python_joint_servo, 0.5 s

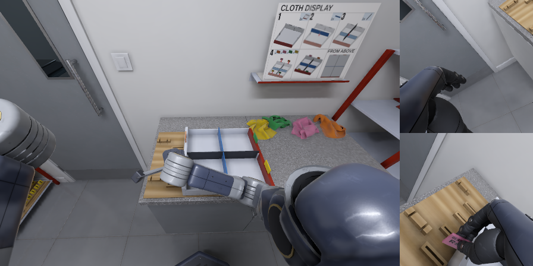R joints 25 34 -69 119 -2 -106 56, 437 -77 137, 9 -1 -100, 98 -15 9, 0, tips 15 40 124, 24 52 126, 6 54 125, -10 42 57, -22 41 51. L joints -7 108 85 114 -78 -109 -123, 356 384 263, -1 -1 -100, -94 34 0, 96, tips 15 12 123, 21 -106 124, 4 -106 125, -13 -107 122, -28 -104 102. Torso joints 651. Base. Head -26 44. Camera 107 -36 645, 64 -32 -70, -44 -90 0
right.servo_j([0.434, 0.596, -1.210, 2.079, -0.042, -1.857, 0.977])
right.gripper.move(0.000)
right.move_thumb(0.015, 0.040, 0.124)
right.move_index(0.024, 0.052, 0.126)
right.move_middle(0.006, 0.054, 0.125)
right.move_ring(-0.010, 0.042, 0.057)
right.move_little(-0.022, 0.041, 0.051)
left.servo_j([-0.115, 1.883, 1.480, 1.989, -1.366, -1.909, -2.143])
left.gripper.move(0.096)
left.move_thumb(0.015, 0.012, 0.123)
left.move_index(0.021, -0.106, 0.124)
left.move_middle(0.004, -0.106, 0.125)
left.move_ring(-0.013, -0.107, 0.122)
left.move_little(-0.028, -0.104, 0.102)
torso.move(0.651)
base.move(0.000, 0.000, 0.000)
head.move(-0.459, 0.772)

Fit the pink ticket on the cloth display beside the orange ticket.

right.servo_j([0.702, 0.580, -1.273, 2.140, 0.184, -1.627, 0.618])
right.move_thumb(0.020, 0.076, 0.104)
right.move_index(0.019, 0.032, 0.117)
right.move_middle(0.005, 0.037, 0.115)
right.move_ring(-0.011, 0.042, 0.056)
right.move_little(-0.021, 0.040, 0.052)
